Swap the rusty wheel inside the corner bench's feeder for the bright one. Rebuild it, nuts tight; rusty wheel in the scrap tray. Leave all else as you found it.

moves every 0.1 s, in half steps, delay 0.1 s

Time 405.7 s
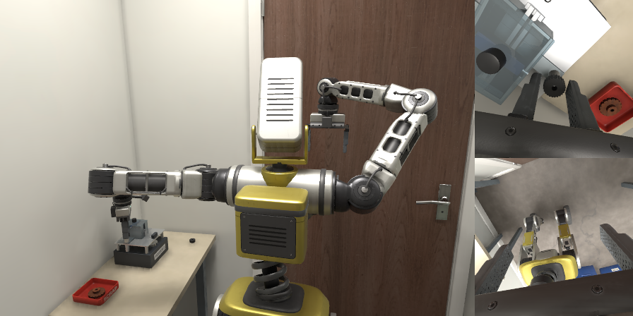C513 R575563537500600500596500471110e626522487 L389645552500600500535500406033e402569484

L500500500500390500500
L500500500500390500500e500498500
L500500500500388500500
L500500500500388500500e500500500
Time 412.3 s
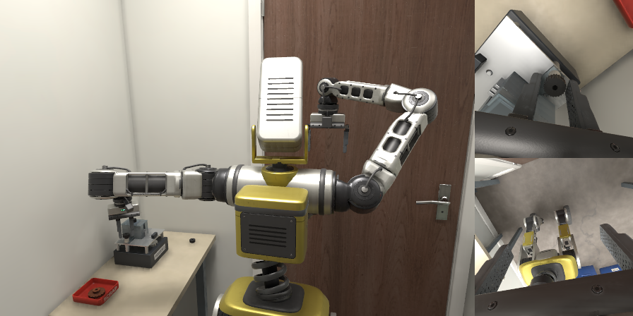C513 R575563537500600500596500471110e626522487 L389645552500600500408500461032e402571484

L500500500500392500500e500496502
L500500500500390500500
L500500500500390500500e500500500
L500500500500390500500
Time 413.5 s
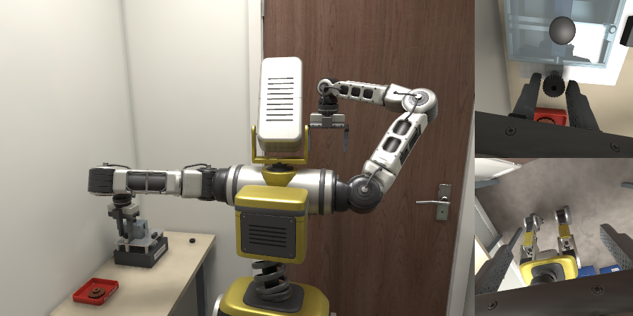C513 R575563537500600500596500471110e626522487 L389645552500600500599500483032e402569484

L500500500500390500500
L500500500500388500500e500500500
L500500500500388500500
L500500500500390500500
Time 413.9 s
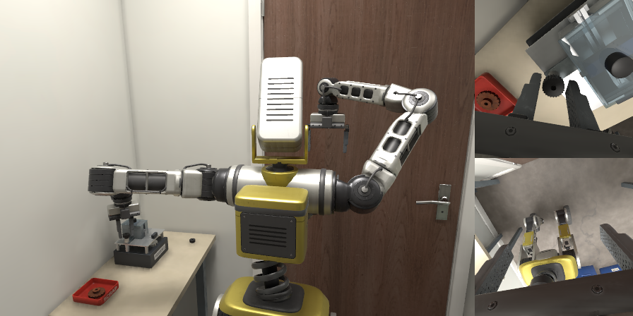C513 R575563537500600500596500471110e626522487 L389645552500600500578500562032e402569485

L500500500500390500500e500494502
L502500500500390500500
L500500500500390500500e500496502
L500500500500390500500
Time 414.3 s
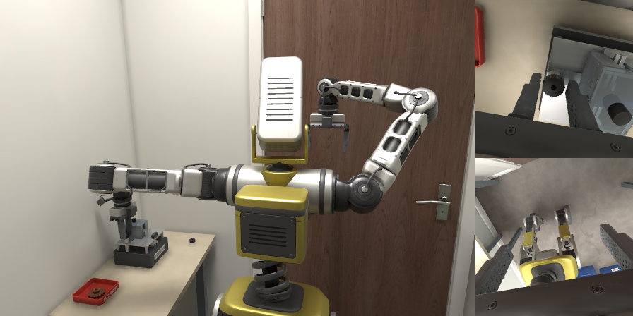C513 R575563537500600500596500471110e626522487 L389645552500600500507500600032e402567485

L500500500500388500500e500500500
L500500500500388500500
L500500500500390500500
L500500500500390500500e500496502
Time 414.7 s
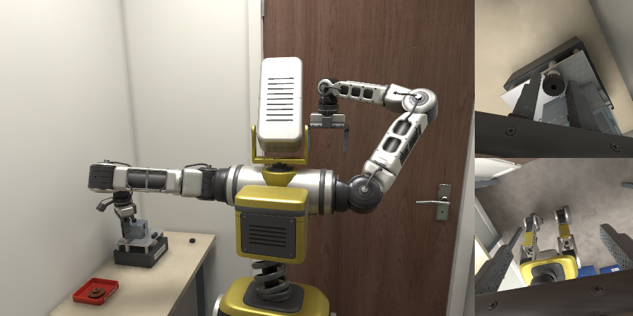C513 R575563537500600500596500471110e626522487 L389645552500600500438500578032e402567485

L500500500500390500500
L500500500500398500500
L500500500500436500500
L500500500500476500500
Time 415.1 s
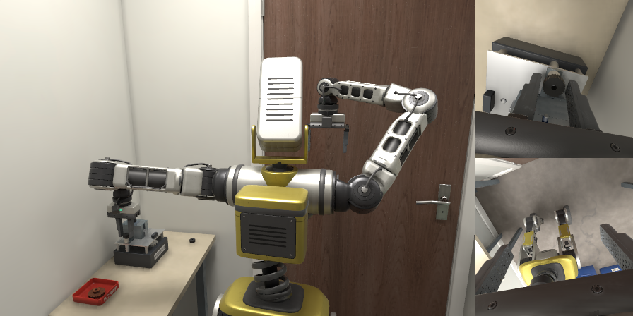C513 R575563537500600500596500471110e626522487 L389645552500600500401500514032e402565486

hold
L500500500500500500468
hold
hold
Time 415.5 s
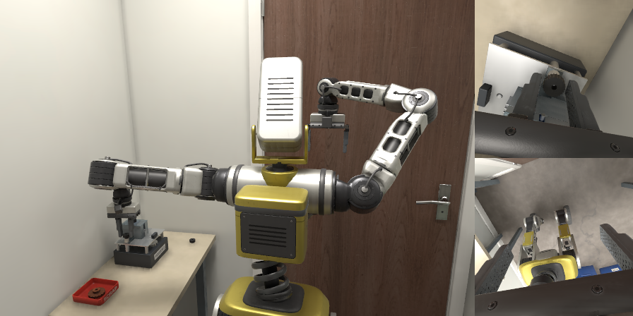C513 R575563537500600500596500471110e626522487 L389645552500600500400500509025e402565486

hold
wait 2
L500500500500548500500e499510494
L500500500500594500500
L500500500500608500500
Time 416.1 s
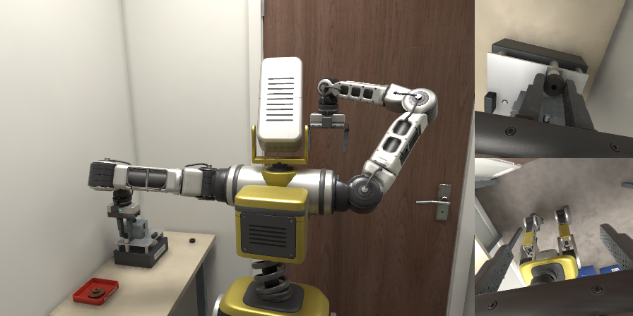C513 R575563537500600500596500471110e626522487 L389645552500600500409500542024e402566486

L500500500500610500500e500506496
L500500500500612500500
L500500500500610500500
L500500500500610500500e500508496
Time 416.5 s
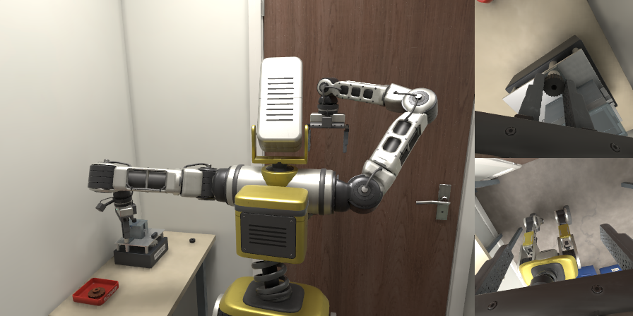C513 R575563537500600500596500471110e626522487 L389646552500600500470500596024e402566485

L500502500500612500500
L500502500500612500500
L500502502500610500500e500506498
L500502502500610500500
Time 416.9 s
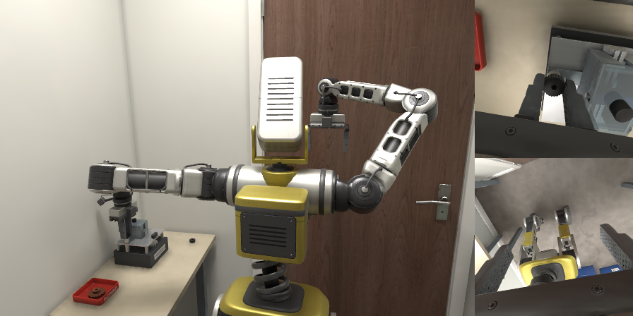C513 R575563537500600500596500471110e626522487 L389646552500600500551500586024e402568485

L500502502500610500500
L500502502500610500500e500504498
L500502502500612500500
L500502502500612500500e500506498
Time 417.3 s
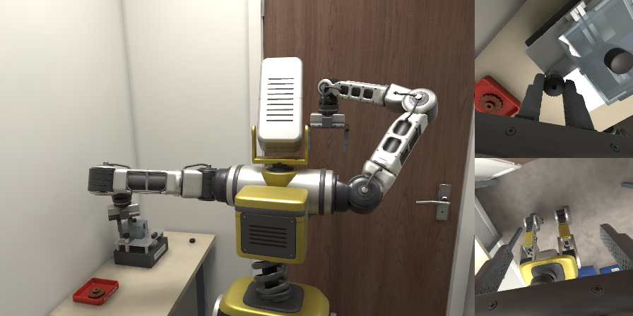C513 R575563537500600500596500471110e626522487 L389646552500600500598500520024e402569484

L500502502500610502500
L500502502500610502500e500504498
L500502502500612500500
L500502502500612500500e500504498
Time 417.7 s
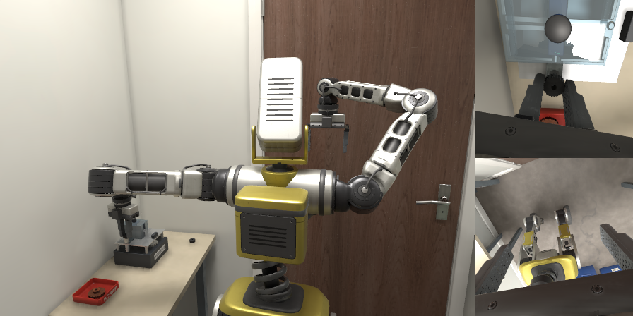C513 R575563537500600500596500471110e626522487 L388646552500600500586500449024e402569484

L502502502500612502500
L502502502500610502500e500506498
L502502502500610500500
L502502502500612500500e500506498
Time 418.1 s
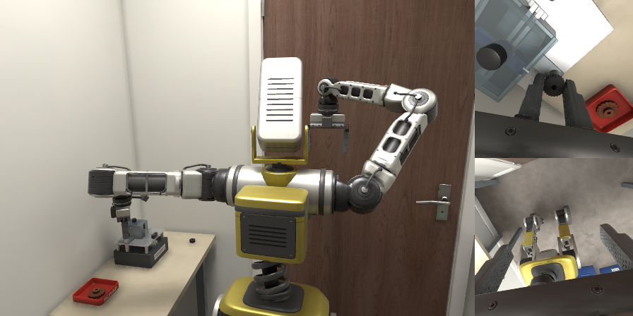C513 R575563537500600500596500471110e626522487 L388646552500600500520500402024e402570484

L502502502500612500500
L502502502500610500500
L502502500500610500500e500506498
L502502500498612500500
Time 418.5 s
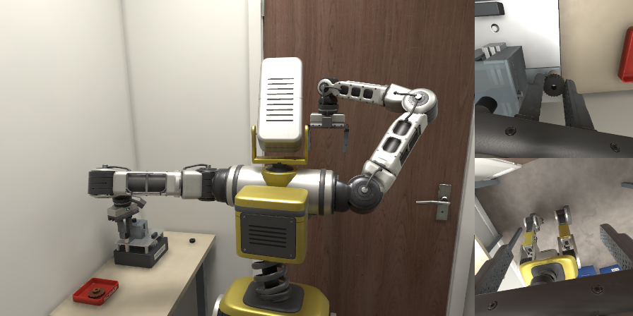C513 R575563537500600500596500471110e626522487 L388646552500600500441500420024e402570484

L502502500498604500500
L502502500498564500500
L502502500498522500500
hold
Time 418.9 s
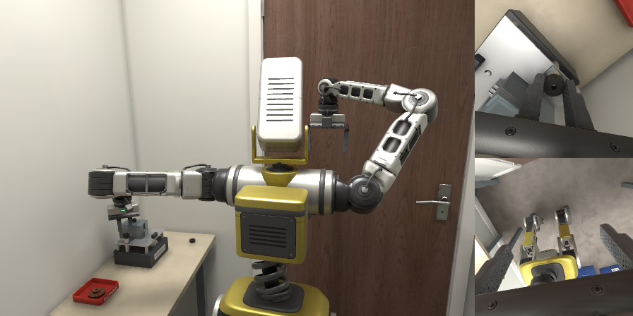C513 R575563537500600500596500471110e626522487 L389646552500600500405500467024e402570484

hold
L502502500500500500510
L502502500500500500508e500508498
hold
hold
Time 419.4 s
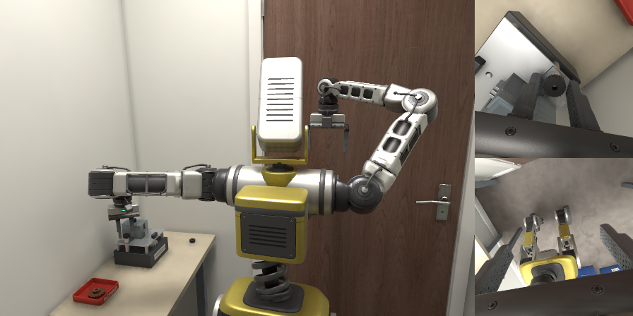C513 R575563537500600500596500471110e626522487 L389646552500600500405500468032e402572484

L498498498500474500500
L498500500500430500500
L500500500500400500500e500498500
L500500500500390500500
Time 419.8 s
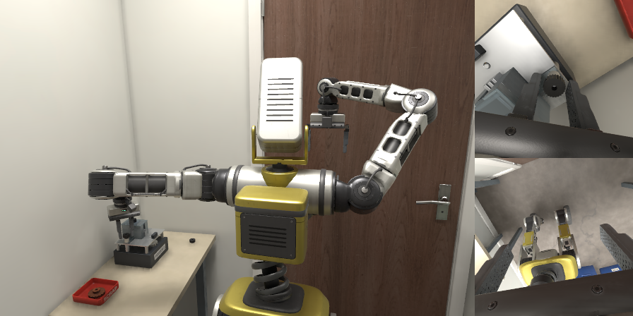C513 R575563537500600500596500471110e626522487 L389646552500600500416500446032e402571484

L500500500500388500500e500498500
L500500500500390500500
L500500500500390500500e500500500
L500500500500390500500
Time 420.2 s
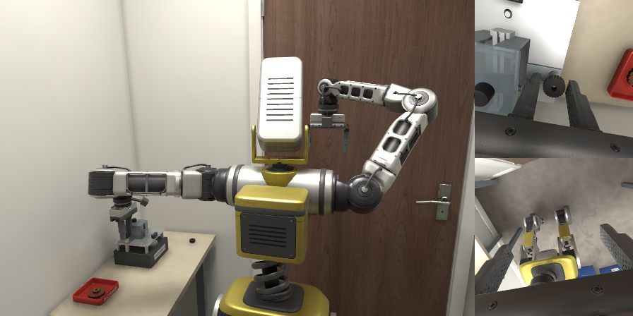C513 R575563537500600500596500471110e626522487 L389646552500600500494500400032e402570484

L500500500502390500500
L500500500502390500500e500498500
L500500500500388500500
L500500500500388500500e500500500
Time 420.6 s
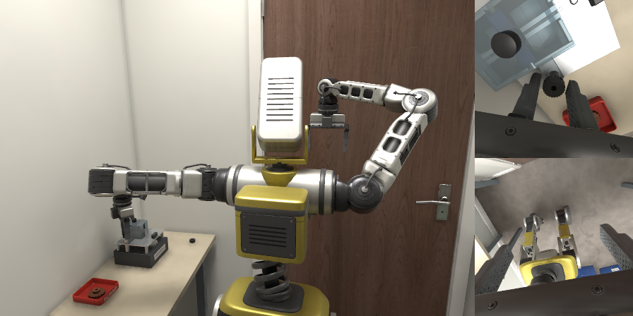C513 R575563537500600500596500471110e626522487 L389646552500600500570500428032e402569484

L500500500500390500500
L500500500500390500500
L500500500500390500500e500500500
L500500500500390500500
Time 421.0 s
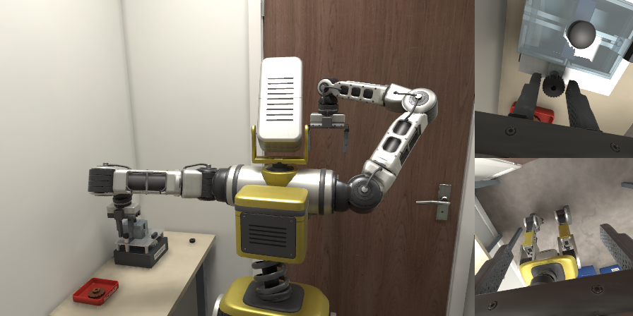C513 R575563537500600500596500471110e626522487 L389646552500600500600500494032e402569485

L500500500500390500500
L500500500500388500500e500496502
L500500502502388500500
L500500500500390500500e500496502
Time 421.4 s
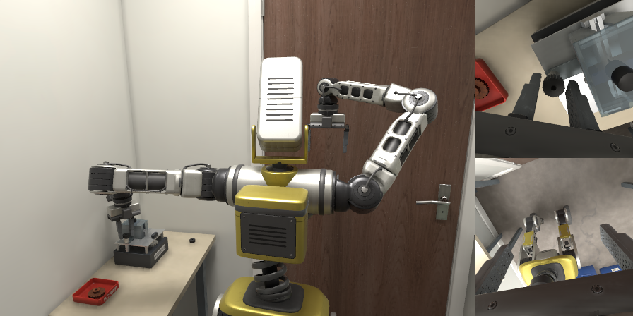C513 R575563537500600500596500471110e626522487 L389646552500600500572500570032e402568485

L500500500500390500500
L500500500500390500500e500498500
L500500500500390500500
L500500500500390500500e500498502
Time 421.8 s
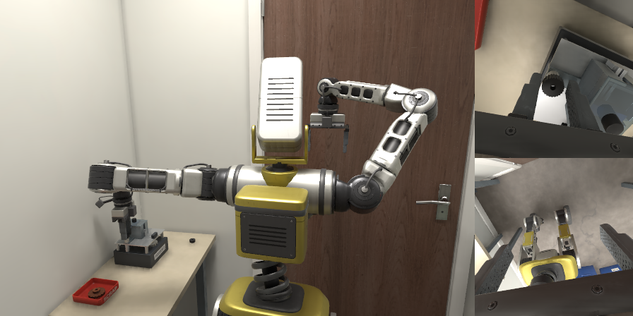C513 R575563537500600500596500471110e626522487 L389646552500600500486500599032e402567485

L500500500500390500500
L500500498500388500500e500496502
L500500500500388500500
L500500500500390500500e500498502
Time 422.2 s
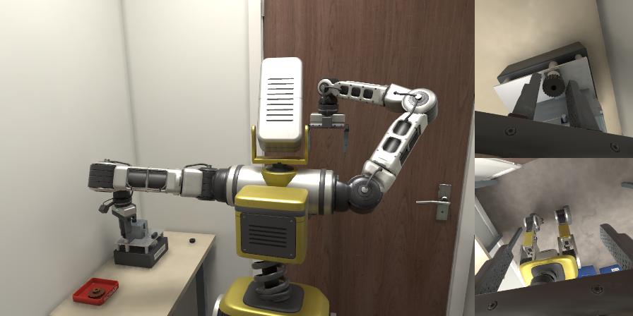C513 R575563537500600500596500471110e626522487 L389646552500600500417500555032e402566486

L500500500500414500500
L500500500500458500500
hold
hold
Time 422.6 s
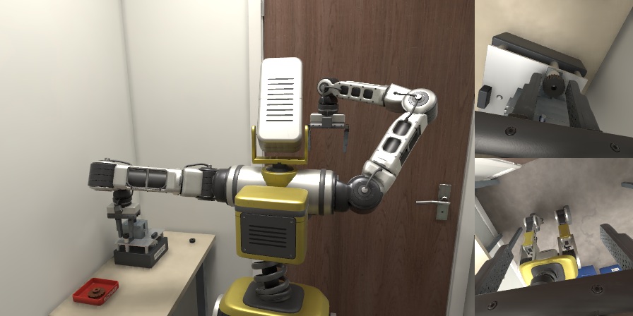C513 R575563537500600500596500471110e626522487 L389646552500600500400500509032e402566486

L500500502500502500468
hold
L500500500
hold
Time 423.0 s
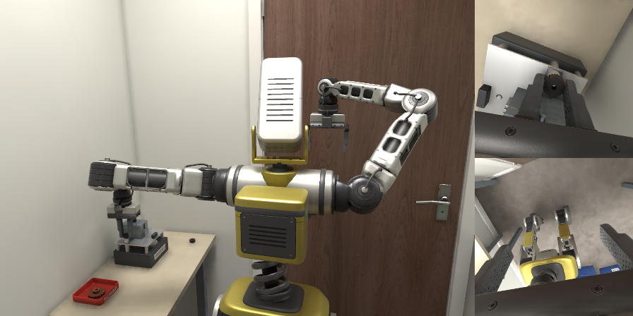C513 R575563537500600500596500471110e626522487 L389646552500600500400500510025e402566486

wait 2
L500500500500544500500
L500500500500588500500e500506496
L500500500500604500500
L500500500500606500500
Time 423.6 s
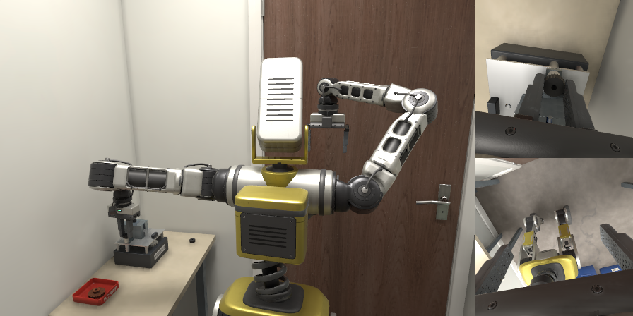C513 R575563537500600500596500471110e626522487 L389646552500600500409500541025e402566486

L500500500500606500500e500506496
L500500500500606500500
L500500500500608500500
L500500500500608500500e500508496
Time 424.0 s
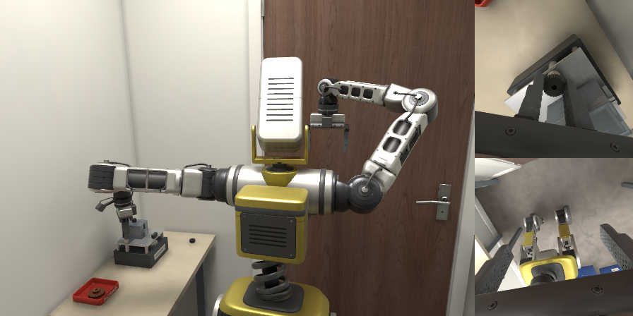C513 R575563537500600500596500471110e626522487 L389646552500600500476500597025e402567485

L498500500498606500500
L498500500498606500500
L498500502500606500500e500504498
L500500502500606500500
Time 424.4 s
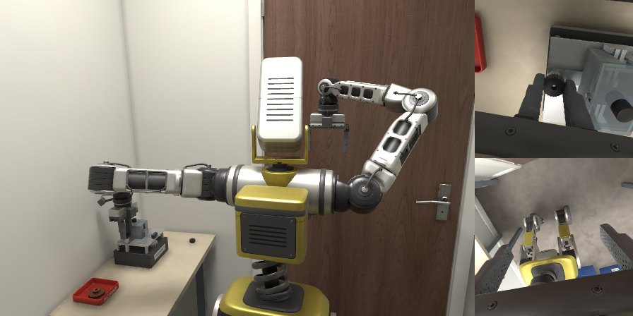C513 R575563537500600500596500471110e626522487 L389646552500600500544500590025e402568485

L500500502500606500500e500506498
L500498502500606502500
L500498502500608502500
L500498502500608500500e500504498
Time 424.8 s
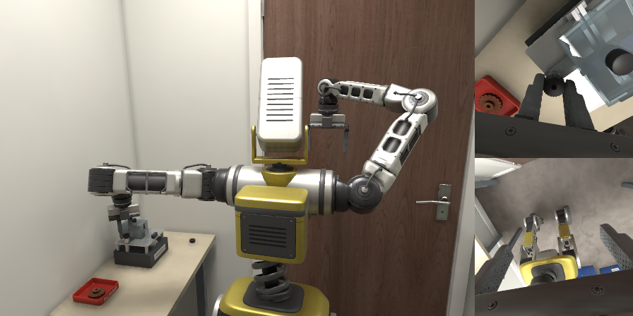C513 R575563537500600500596500471110e626522487 L389646552500600500598500522025e402568484

L500500502500608500500
L500500502500610500500e500504498
L500500500500610500500
L500500498498602500500e500506498
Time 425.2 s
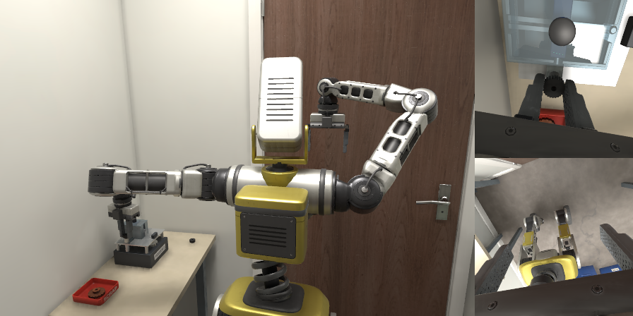C513 R575563537500600500596500471110e626522487 L389646552500600500589500454025e402569484

L500500498498564500500
L500500500500524500500
hold
hold
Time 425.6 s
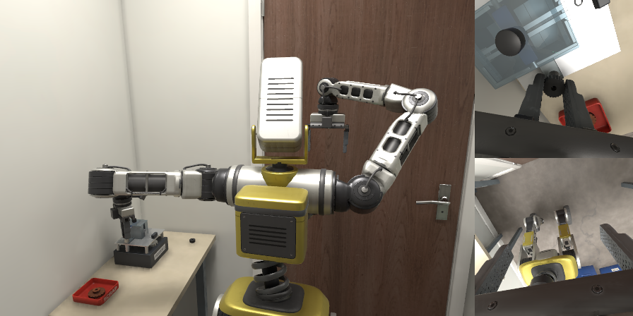C513 R575563537500600500596500471110e626522487 L389646552500600500558500418025e402570484

L500500500500550500500
L500500500500588500500
L500500502500566500500
L500500502500526500500
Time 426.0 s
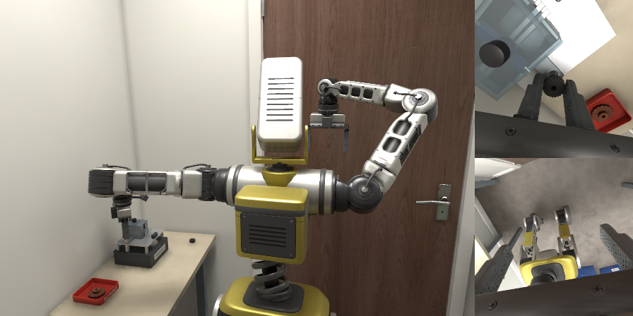C513 R575563537500600500596500471110e626522487 L389646552500600500529500404026e402570484

hold
hold
L500500500500502500510
L500500500500502500509e500506498
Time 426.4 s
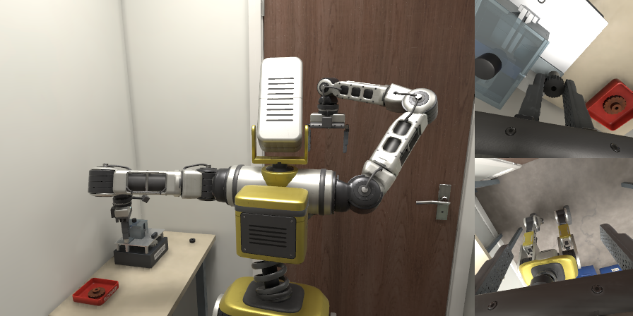C513 R575563537500600500596500471110e626522487 L389646552500600500519500402024e402570485

Le500506498
hold
L500498500
L500494500
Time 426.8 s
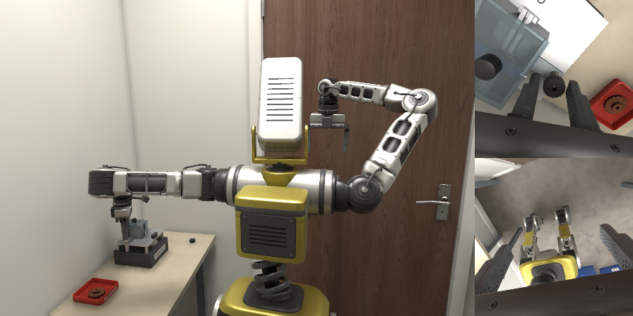C513 R575563537500600500596500471110e626522487 L389646552500600500518500402033e402570484

L500488500
L500482500
L502474498500498500500
L517464490500486500500
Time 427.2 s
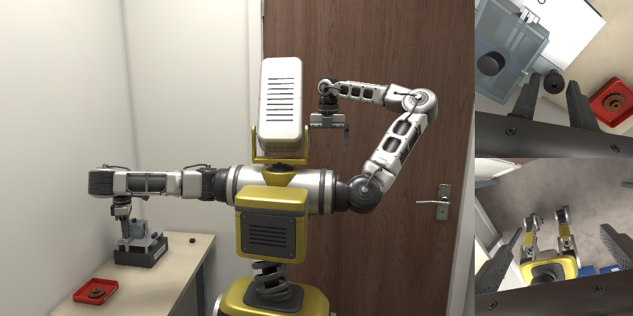C513 R575563537500600500596500471110e626522487 L389643552500600500518500402033e402569483

L535460487500474500500
L552466495500466500500e504496481
L563478508500464500500e500502500
L566492522500464500500
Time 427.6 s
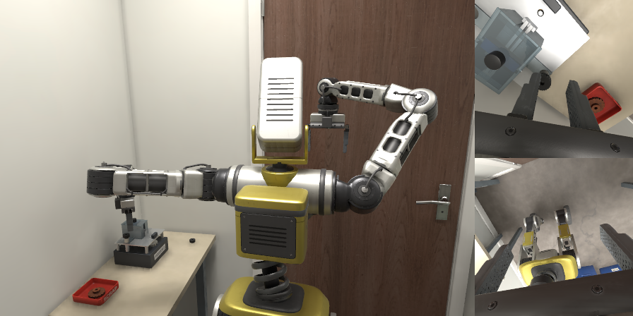C513 R575563537500600500596500471110e626522487 L396636550500600500534500406033e403568480

L567502530500464500507
L566510534500464500500
L564514538500464498500
L560518540502464498500
